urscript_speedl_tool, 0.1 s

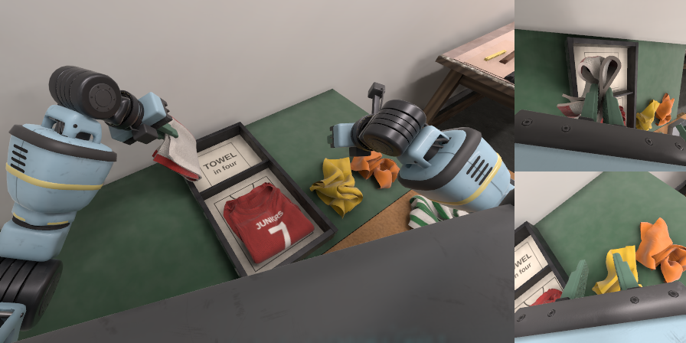R 211 420 430, -6 75 66, 100 1 8, 40. L -209 392 414, 26 85 45, 88 -40 25, 9. Base. Head -15 52. Camera 1398, 0 79 61, 100 0 0

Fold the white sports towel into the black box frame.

speedl(in_tool([0.000, 0.000, 0.000, 0.00, 0.00, 0.00]), a=5) # right
rq_move(161) # right
speedl(in_tool([0.000, 0.000, 0.000, 0.00, 0.00, 0.00]), a=5) # left
rq_move(244) # left
set_base([-0.011, -0.002, 0.02])
set_head([0.00, 0.00])
